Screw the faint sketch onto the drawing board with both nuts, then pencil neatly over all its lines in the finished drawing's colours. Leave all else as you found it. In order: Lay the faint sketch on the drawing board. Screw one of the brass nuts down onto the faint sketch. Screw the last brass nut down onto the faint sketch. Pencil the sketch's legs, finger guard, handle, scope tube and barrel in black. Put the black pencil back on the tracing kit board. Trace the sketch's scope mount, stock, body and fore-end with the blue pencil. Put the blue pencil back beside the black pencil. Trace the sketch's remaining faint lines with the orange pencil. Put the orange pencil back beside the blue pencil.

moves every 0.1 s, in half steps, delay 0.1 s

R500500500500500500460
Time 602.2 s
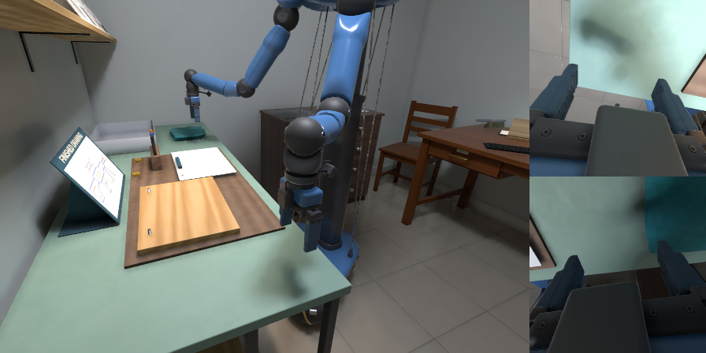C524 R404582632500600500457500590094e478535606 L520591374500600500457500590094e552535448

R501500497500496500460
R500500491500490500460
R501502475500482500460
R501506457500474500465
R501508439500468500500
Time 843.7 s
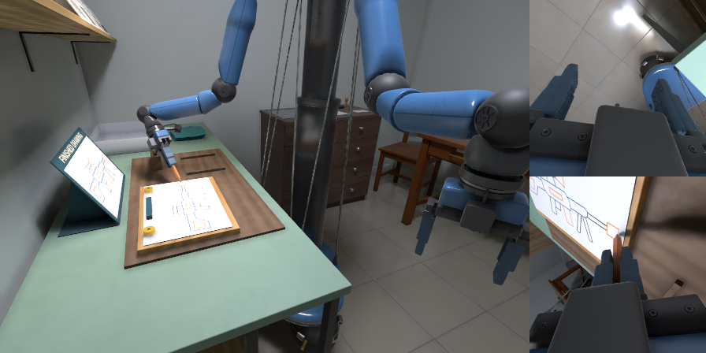C524 R413594488548573451449568552011e461528524 L578572332500600500421500561094e572517412

R488504495
R490504494
hold
R495504498
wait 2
R495486498503500505500
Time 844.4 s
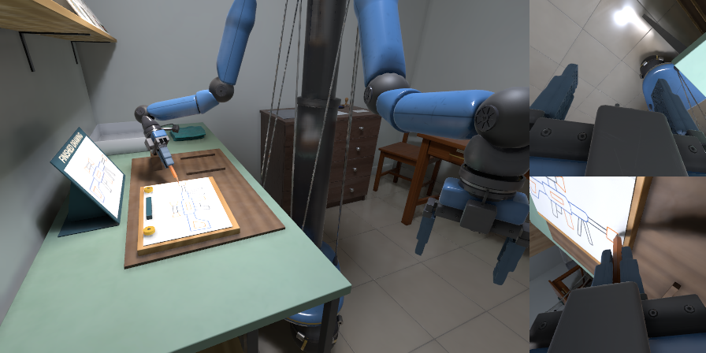C524 R411594487548573451449568552011e459528523 L578572332500600500421500561094e572517412

R488470499504498507500
R475464504504492512500
R456466511505486518500
R438472518507482523500
R426482522509480527500
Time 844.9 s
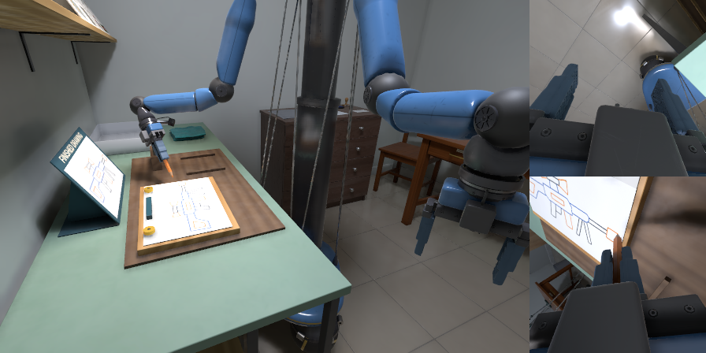C524 R404587489542581458437559551011e456527522 L578572332500600500421500561094e572517412

R423488526511478526500
R424492532511476526500
R423494539513476525500
R427494546513476525500
R428492552513476525500
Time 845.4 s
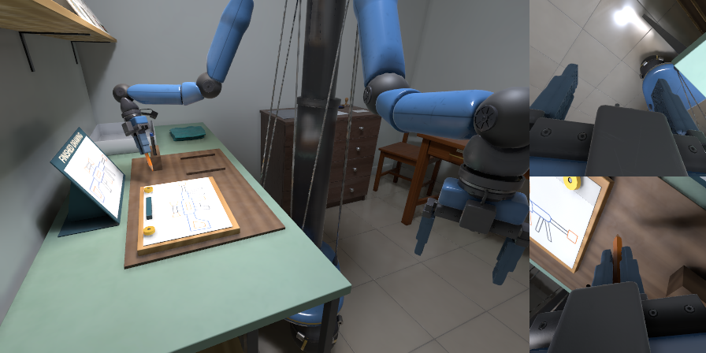C524 R383584498528592475416537539011e444522521 L577572332500600500421500561094e572517412

R432490559514476524500
R436488573516476523500
R444486584515478521500
R455480592514480520500
R470476600514482518500
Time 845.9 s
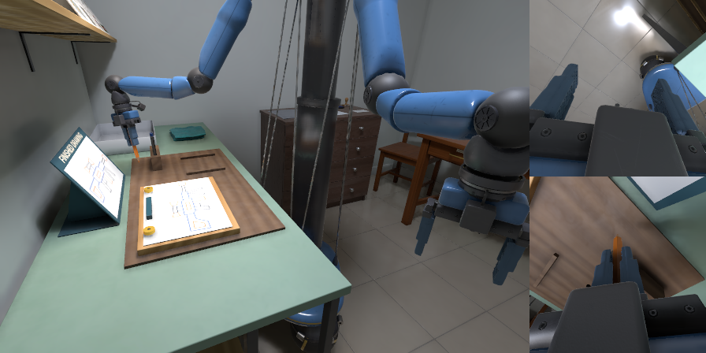C524 R366581517512599492403513522011e439519525 L577572332500600500421500561094e572517412

R487474603512486514500
R502474602507490510500
R515476600505494506500
R525480593503498505500
R529488575502502504500
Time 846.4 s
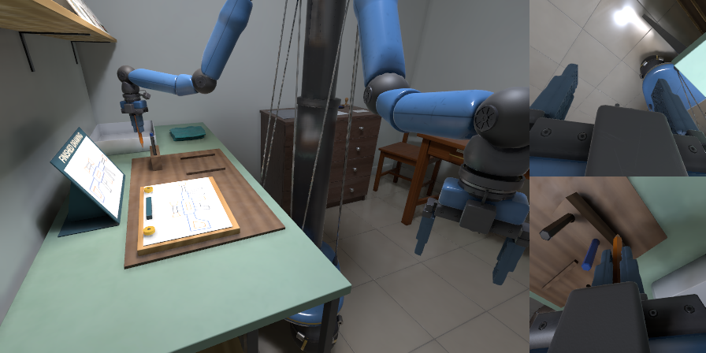C524 R365574545501600500401501513011e444521533 L578572332500600500421500561094e572517412

R526498556501502502500
R519508533500502500500
R511512517
R503512505
R501510502
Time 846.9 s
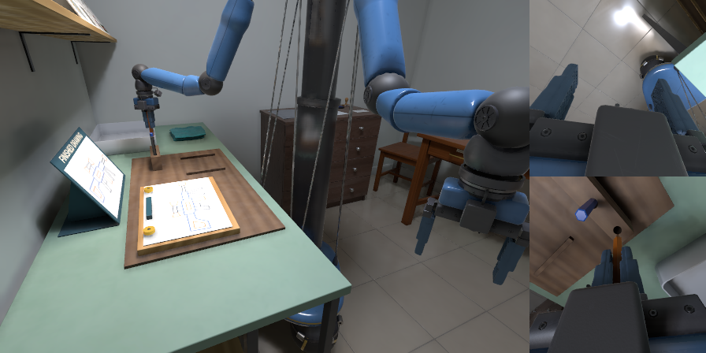C524 R370575556500600500401500514011e447523535 L578572332500600500421500561094e572517412

hold
R500502500
hold
hold
R500512500498500501500
